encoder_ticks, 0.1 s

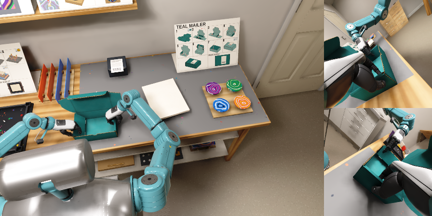R joints 64 23 -45 76 80 -82 -54, 556 -93 840, 1 3 -100, 1 100 3, 0, tips 15 35 123, 17 55 123, 7 45 59. L joints 72 45 -68 97 99 -54 -42, 513 108 858, 4 -17 -98, -17 97 -18, 11, tips 14 -28 124, 16 -64 124, 7 -44 65. Torso joints 234. Base. Camera -115 -245 1887, 57 -9 -82, -16 -99 0
2780,2305,1538,2913,2957,1117,1436,0,15,35,123,17,55,123,7,45,59,2866,2556,1271,3147,3174,1434,1575,11,14,-28,124,16,-64,124,7,-44,65,234,0,0,2048

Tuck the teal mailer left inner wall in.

2772,2299,1532,2895,2955,1121,1424,0,16,48,119,18,48,120,7,45,64,2881,2538,1254,3135,3150,1412,1597,10,16,-28,123,15,-65,125,7,-44,68,233,0,0,2048
